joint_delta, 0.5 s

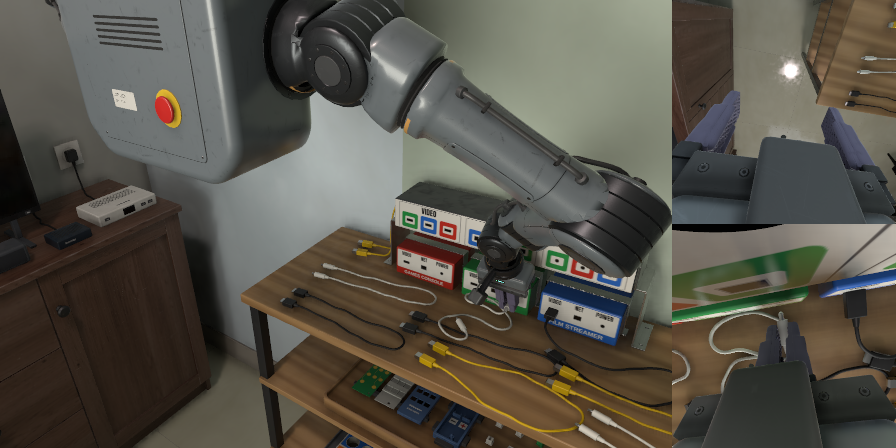R joints 15 60 -53 104 -31 -41 93, 424 -335 50, 41 0 -91, 0 -100 0, 10. L joints 130 72 -128 128 -84 10 142, 360 370 359, 0 0 -100, 0 -100 0, 94. Torso joints 559. Base. Camera -471 -613 704, 69 55 -46, 60 -80 -5

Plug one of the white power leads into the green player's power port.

R514487506479496508490490 L500499500498501500499500
